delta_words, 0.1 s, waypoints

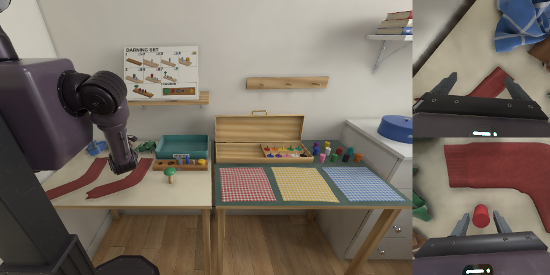R -492 643 919, 0 100 0, -2 0 -100, 55. L -748 599 948, 0 100 0, 75 0 66, 110. Base. Camera 1482, -1 48 88, 100 2 0

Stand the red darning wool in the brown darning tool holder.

R down 2 cw 1 L right 1 B500500500
